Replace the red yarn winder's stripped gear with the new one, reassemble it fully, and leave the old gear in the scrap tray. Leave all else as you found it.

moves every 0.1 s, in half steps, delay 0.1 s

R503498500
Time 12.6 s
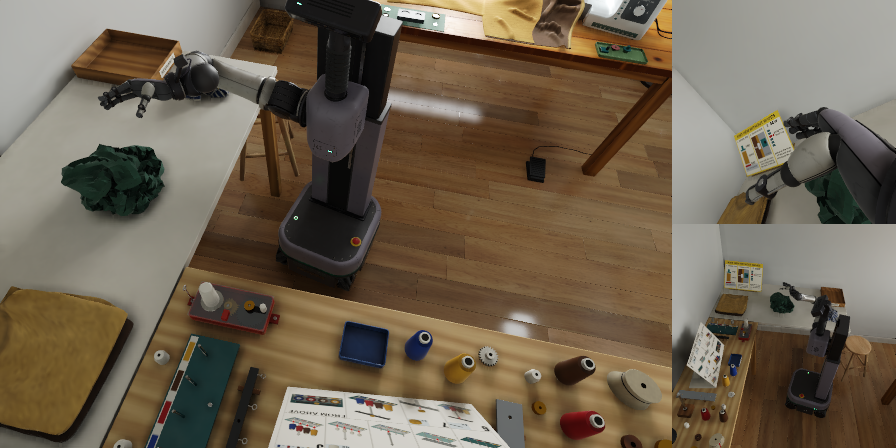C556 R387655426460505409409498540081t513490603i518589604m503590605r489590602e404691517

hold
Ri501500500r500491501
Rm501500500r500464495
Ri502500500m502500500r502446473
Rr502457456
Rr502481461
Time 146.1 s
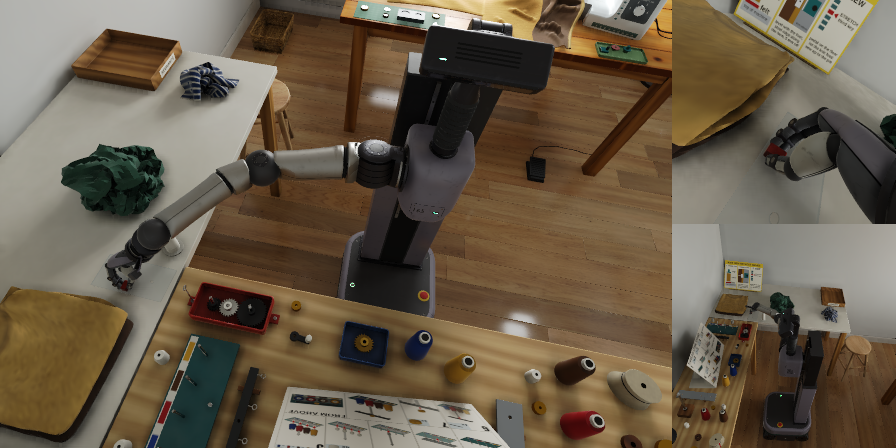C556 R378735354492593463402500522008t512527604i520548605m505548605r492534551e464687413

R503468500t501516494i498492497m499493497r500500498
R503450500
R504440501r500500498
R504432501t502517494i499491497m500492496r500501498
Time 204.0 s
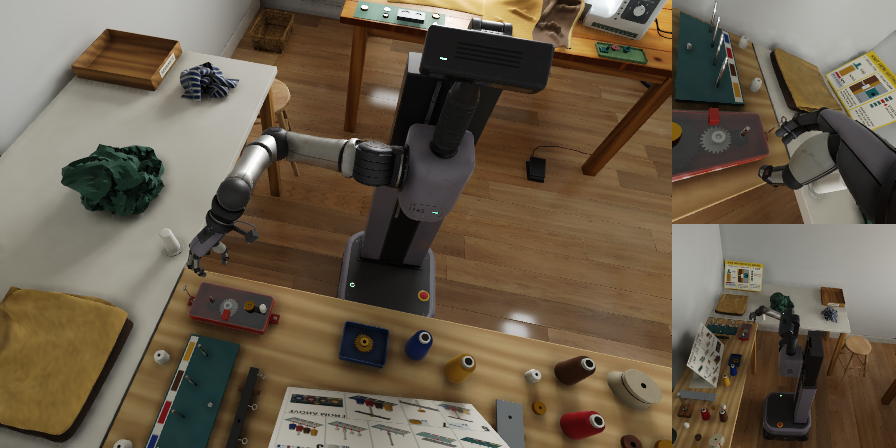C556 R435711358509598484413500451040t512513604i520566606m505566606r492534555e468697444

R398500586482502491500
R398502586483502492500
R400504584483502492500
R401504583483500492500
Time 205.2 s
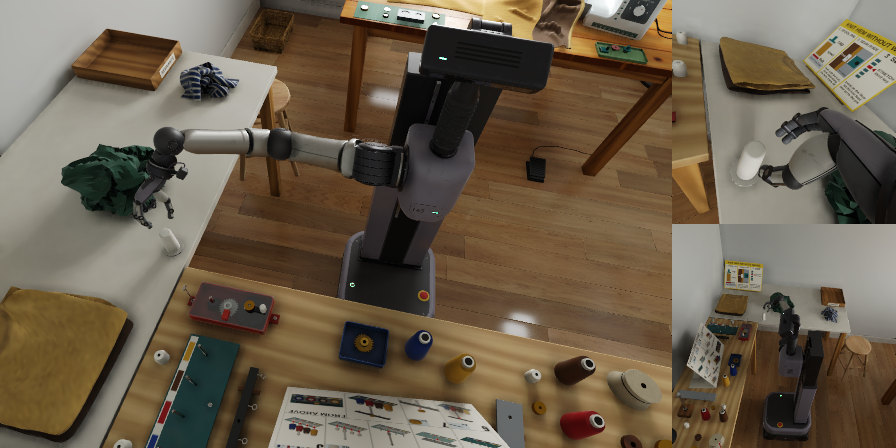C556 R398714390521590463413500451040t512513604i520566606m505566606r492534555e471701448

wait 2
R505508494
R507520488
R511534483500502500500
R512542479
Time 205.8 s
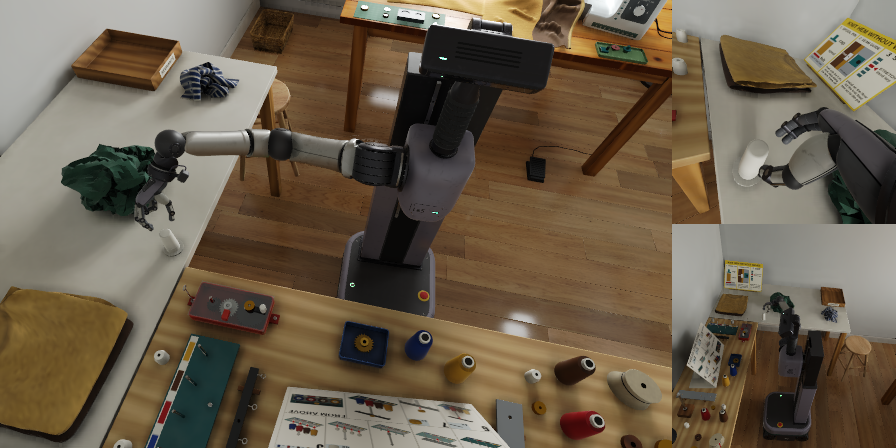C556 R398716389521591463413500451040t512513604i520566606m505566606r492534555e471702449

R514544478
R513542480e506520502
R511532483
R507522488t500504501i500495500m500495500
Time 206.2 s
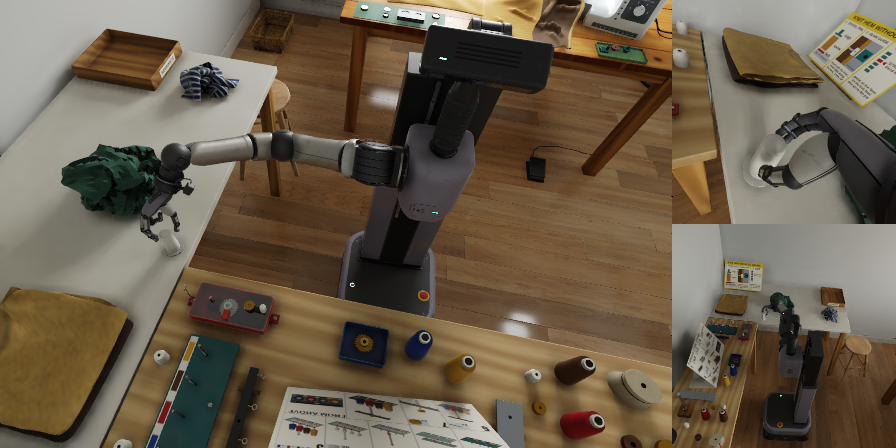C556 R400723385520591463412500452040t512513604i520566606m505566606r492534555e473705450

Rt500505501m500494500
Rt500505500i500494500m500494500
Rt500505500i500495500m500495500
Rt500505500i500494500m500494500
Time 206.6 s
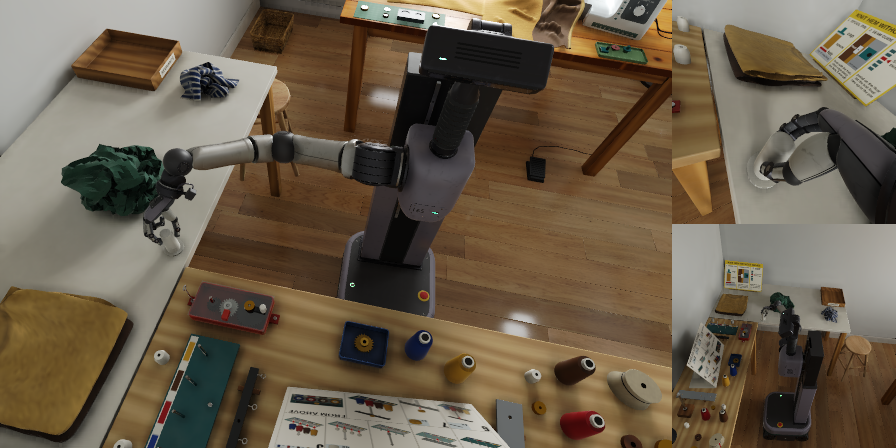C556 R400726384520591463412500452030t513517605i520560606m505560606r492534555e473706450

Rt500500499i500494500m500499500
Rt500504499i500498499m500498499
Rt501510498i499497499m500496498r500500499
Rt502516497i499495498m500493497r500500497
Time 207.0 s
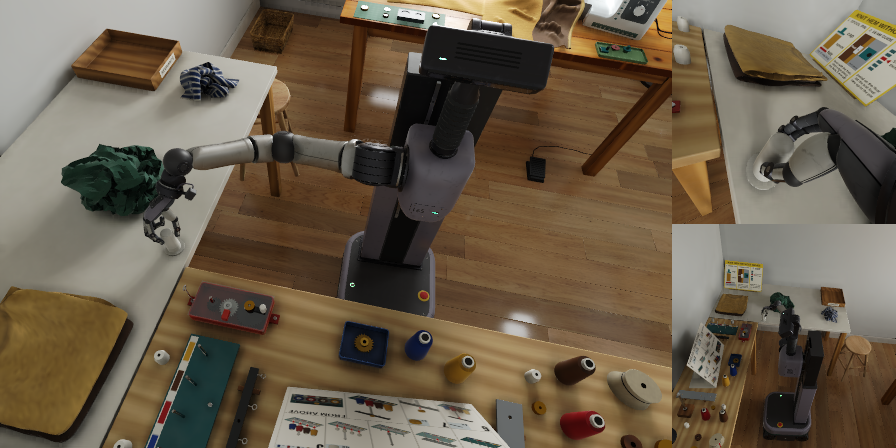C556 R400726384520591463412500452028t512517605i520557606m505559606r492534555e473706450

Rt501512498i499496499m500495498
Ri499495499
Rr500500498
Rr500500498
R503488500
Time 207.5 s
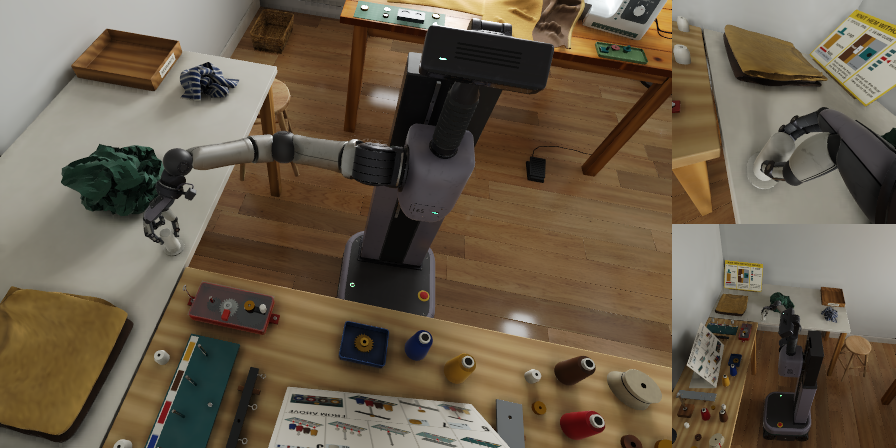C556 R400726384520591463412500452027t513518605i520557606m506558605r492534552e473706450

R504474498r500500498
R509454492
R516440482
R531426463r500501498
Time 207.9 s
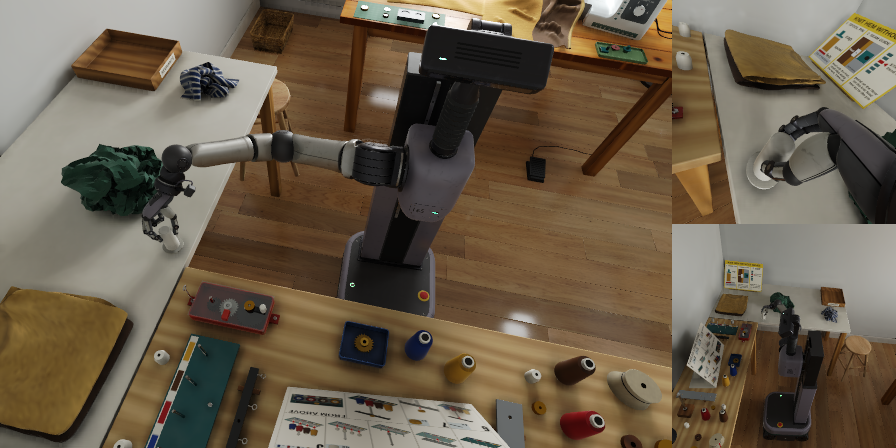C556 R401721384520590463412500452027t513518605i520557606m506558605r492534550e473705450

R548420444
R563420425
R573424415
R578430409t501513497i500494498m499494498r500501499
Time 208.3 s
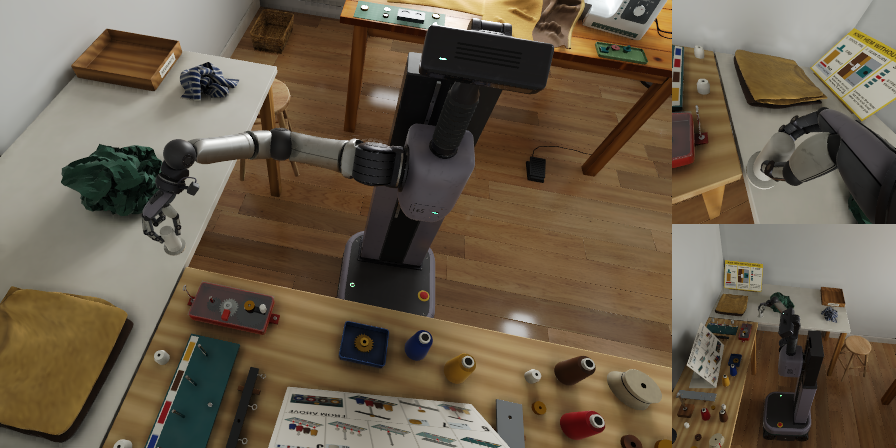C556 R409708374520591463412500452027t513518605i520557606m506558605r492535548e471701448

R583436405t501515497m499493498
R583440402t501515496i499493498
R585448404
R578460409
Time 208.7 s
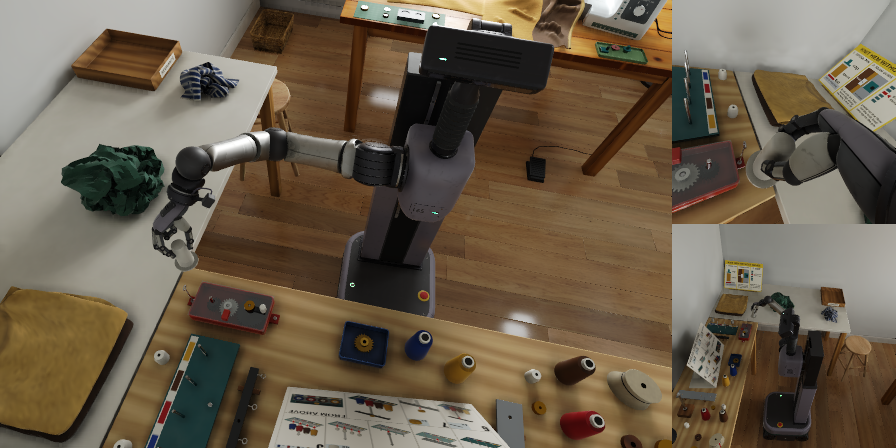C556 R423697358520591463412500452026t513519604i520557605m505558605r492536547e468696443

R570478420m500492498
R552502439
R537526458
R522546479
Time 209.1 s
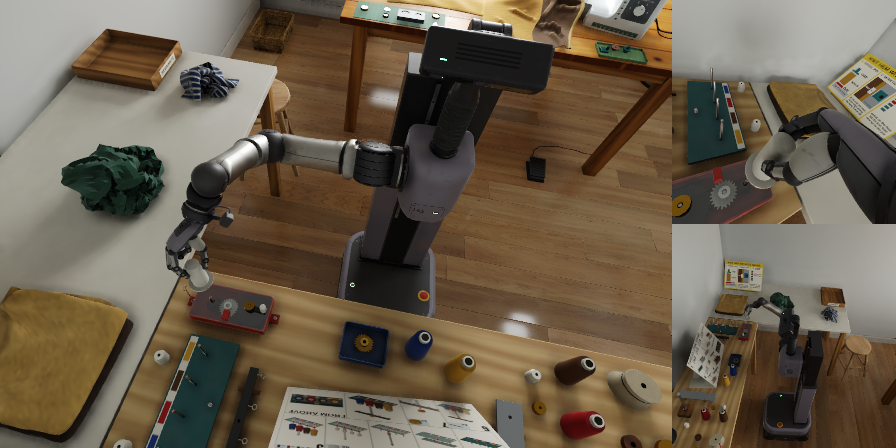C556 R434694345520591463412500452026t513519604i520557605m505558606r492536547e465691436

R510558490
R504558498
R502554501
R502542501
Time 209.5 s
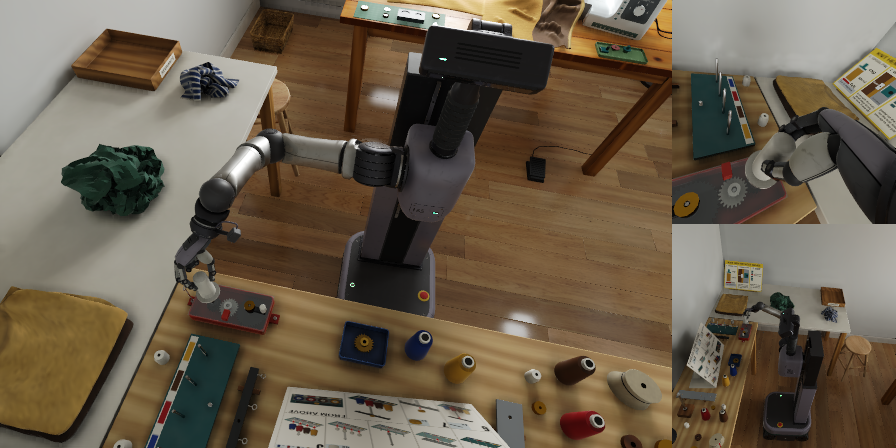C556 R436704343520591463412500452026t513519604i520557605m505558606r492536547e466693438

R502532501
hold
hold
R501500498
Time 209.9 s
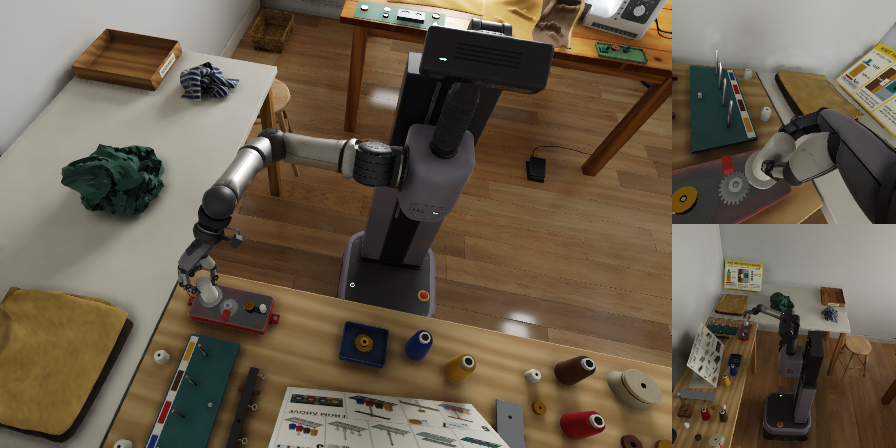C556 R436709343520591463412500452026t513519604i520557605m505558606r492536547e467694440

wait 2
R503500500502500501500
R501502498504500505500t500514497m500492497
R502504497505500506500
R502504497505500506500
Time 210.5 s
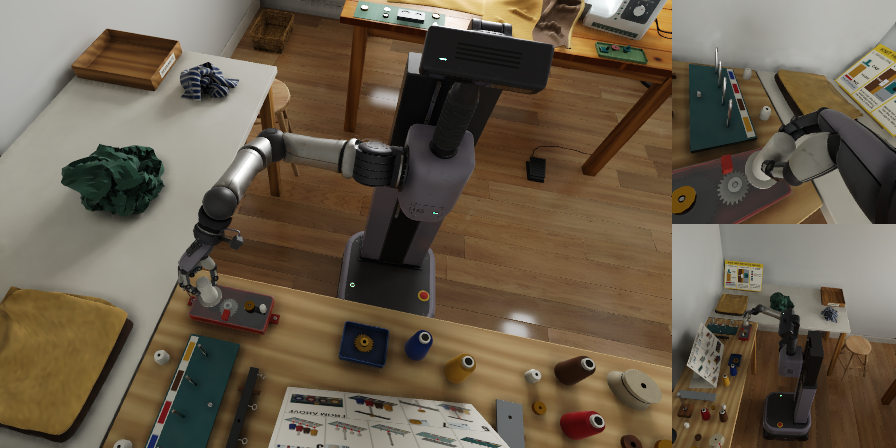C556 R435710343519591464412499452026t512519604i520557605m505558606r492536547e467694440

R502506497504500505500
R502508497502500504500
R501510498
R503510500
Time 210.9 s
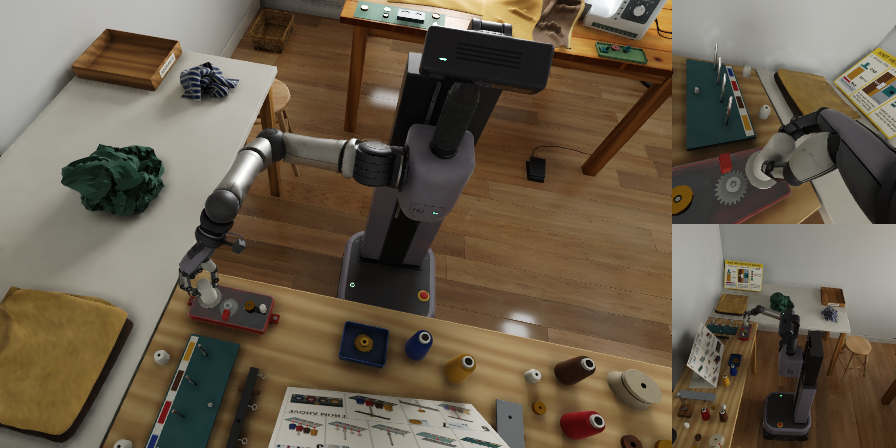C556 R435711342516592466412498452026t512519604i520556605m505558605r492536547e466694439

R502512501
R503512500
R501512498
R501510498
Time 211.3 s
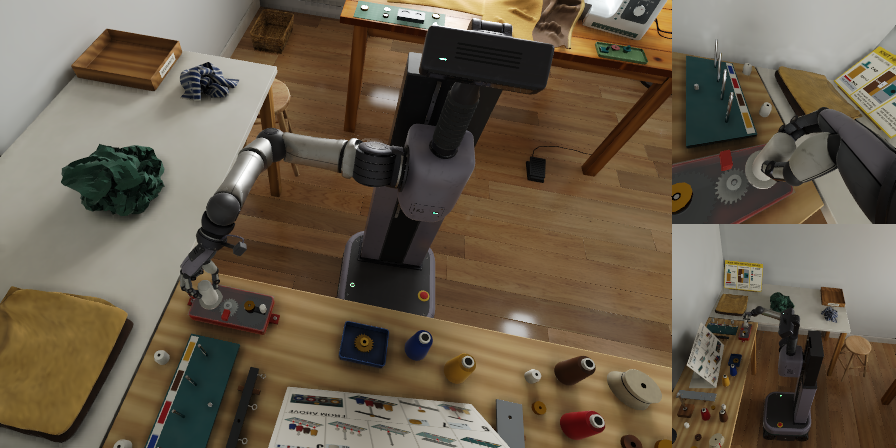C556 R435713342516593466412498452026t512519604i520556605m505558605r492536547e467694440

R500510500
R500512500
R503512500
R503512500
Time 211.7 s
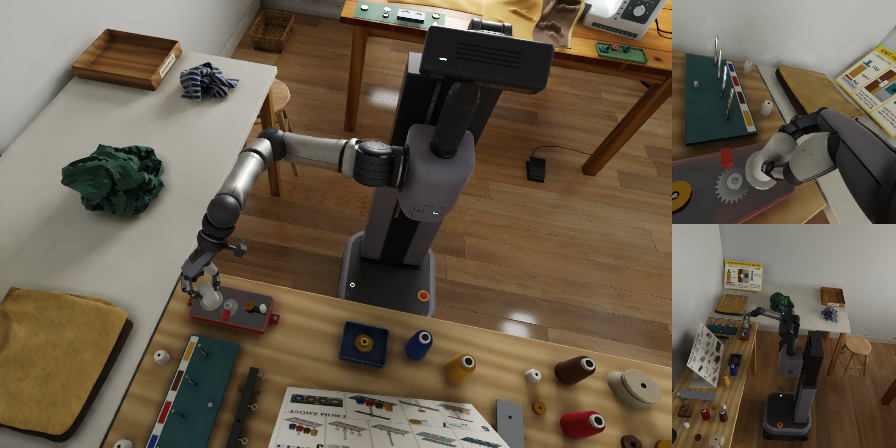C556 R435715342516592466412498452026t512519604i520556605m505558605r492536547e467694440

R503510500
hold
R501498498
hold
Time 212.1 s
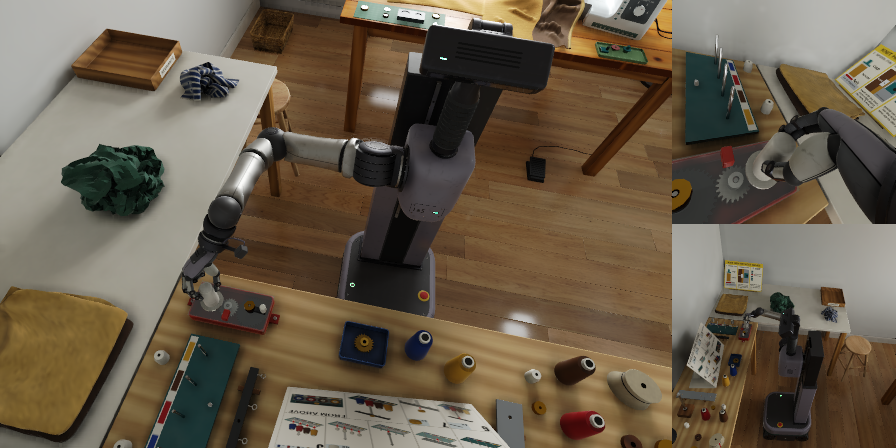C556 R436716342516592465412497452026t512519604i520556605m505558605r492536547e467694441

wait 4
Rt501519495i499492498m500491497
R501504498t502529490i498487496m500486494
R501508498t503533487i498484495m500484493
R500512500t503534487m500483493
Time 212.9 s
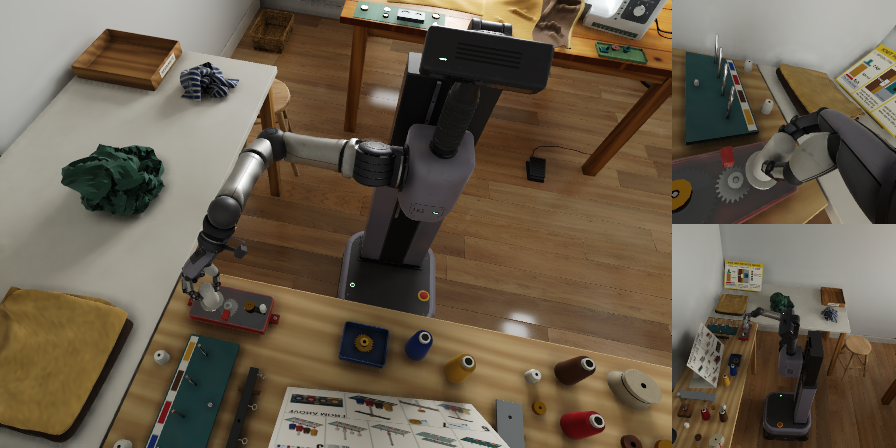C556 R435716342516592466412498452025t512519604i520556605m505558605r492536547e467694440

R500514500
R501518498m499483493
R501522498
R501524498
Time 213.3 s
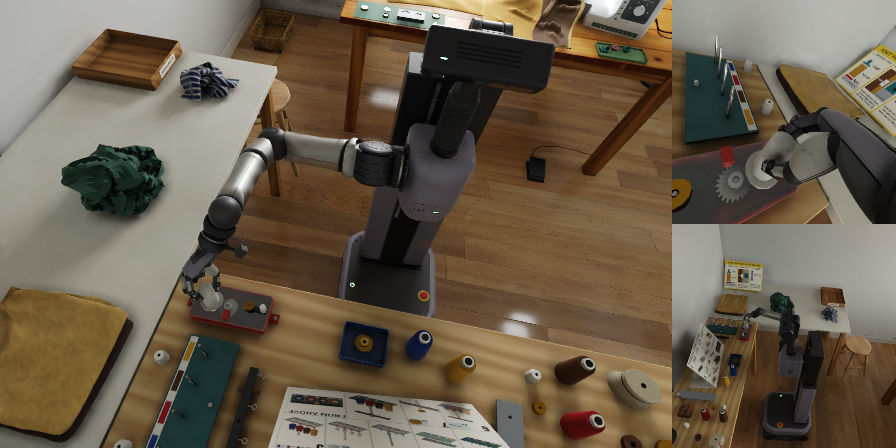C556 R435716342516592465412497452025t513520604i520556605m506558605r492536547e467695441

R501528498
R500532497t503533486i498484494
R500534497
R500534497
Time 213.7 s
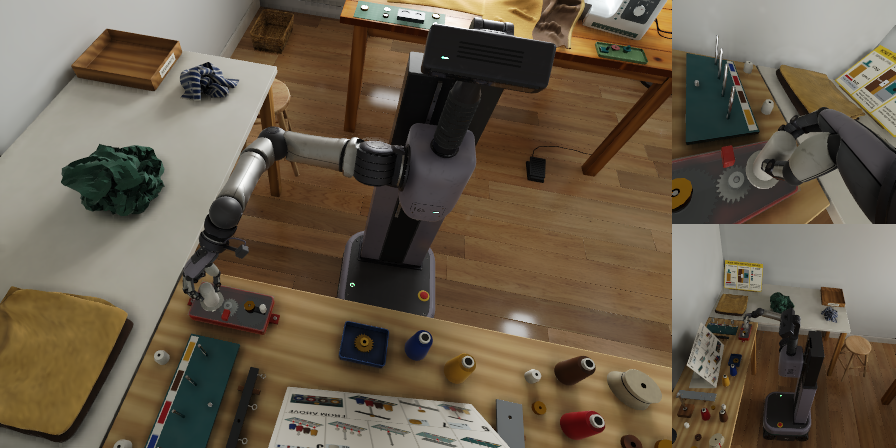C556 R436717342516592464413496452024t513520604i521556605m506558605r492536547e467695441

hold
hold
hold
R498532499t503539482i496480493m498480492
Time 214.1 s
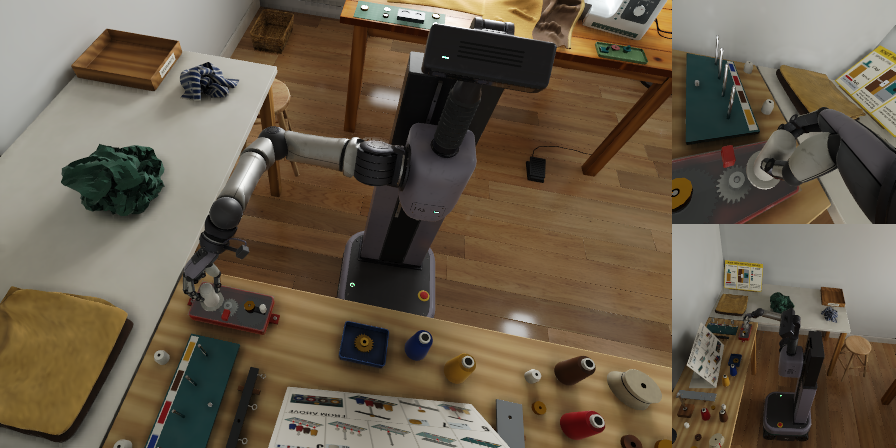C556 R436717342516592464413496452024t514520604i521556605m506558605r492536547e467695441

R498536499t503540480m498480491
R498540499i496480492
R498544499t503540480
R498548499
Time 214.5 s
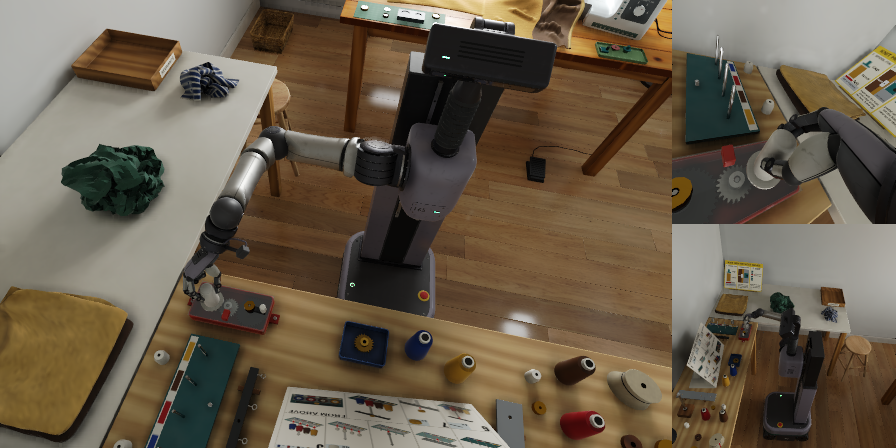C556 R436718342515592463413495452024t515520604i522555605m507558604r492536547e467695441

R500552497
R498554499
R497548500
R496540505
